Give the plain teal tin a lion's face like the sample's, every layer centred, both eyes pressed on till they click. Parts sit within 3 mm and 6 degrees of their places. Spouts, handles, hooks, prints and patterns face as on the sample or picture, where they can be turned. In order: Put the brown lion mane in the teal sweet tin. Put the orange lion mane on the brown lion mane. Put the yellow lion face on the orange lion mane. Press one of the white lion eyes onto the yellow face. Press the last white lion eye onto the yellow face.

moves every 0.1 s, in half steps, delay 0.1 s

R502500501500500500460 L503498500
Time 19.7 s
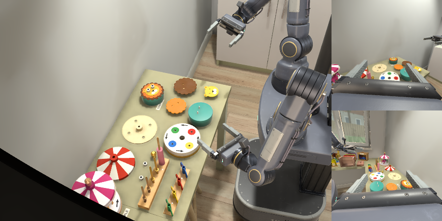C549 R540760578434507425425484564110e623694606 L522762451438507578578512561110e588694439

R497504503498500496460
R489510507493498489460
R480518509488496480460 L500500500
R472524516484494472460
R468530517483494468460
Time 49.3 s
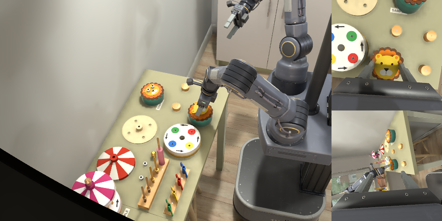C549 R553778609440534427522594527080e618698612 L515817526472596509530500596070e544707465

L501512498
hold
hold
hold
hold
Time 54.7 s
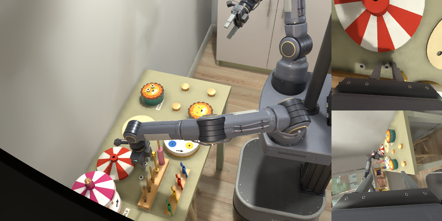C549 R553778609440534427522594527080e618698612 L453832464505600499525500597028e522749445

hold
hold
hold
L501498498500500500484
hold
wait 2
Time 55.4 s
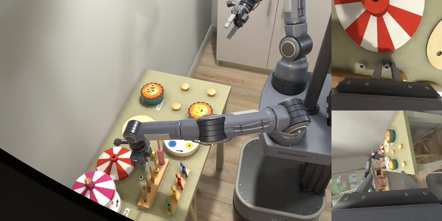C549 R553778609440534427522594527080e618698612 L453832464505600499525500597016e522749446

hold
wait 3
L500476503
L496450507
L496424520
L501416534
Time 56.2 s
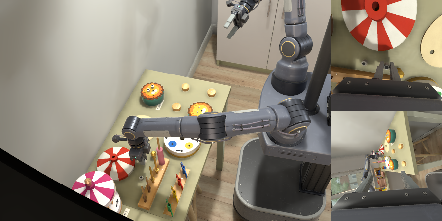C549 R553778609440534427522594527080e618698612 L452823466505600499525500597017e523745447

L506430565
L517458589
L530480599
L543484600
L557488588500504500500
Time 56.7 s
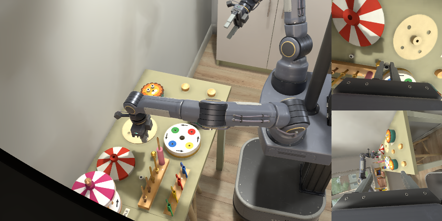C549 R553778609441534427522594527080e618698612 L458812488505600498525500597016e524737455

L571490584500508500500
L581492572500508500500
L589494562501508498500
L595494555501510498500
L597496549501510498500
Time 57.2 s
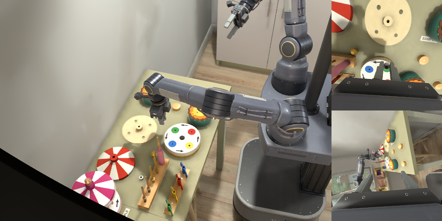C549 R553778609441534427522594527080e618698612 L479810508505600498533500595016e529726457

L600498546500508500500
L603498545500508500500
L598502544501508498500
L594506543501508498500
L574514532500506500500
